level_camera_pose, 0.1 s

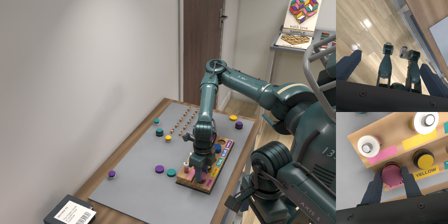R 105 857 837, 0 100 0, 59 0 81, 35. L 188 625 443, 0 100 0, -27 0 96, 110. Base. Camera 913, -1 56 83, 100 3 0
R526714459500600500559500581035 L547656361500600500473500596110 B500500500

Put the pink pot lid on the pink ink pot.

R526715459500600500559500581048 L547657361
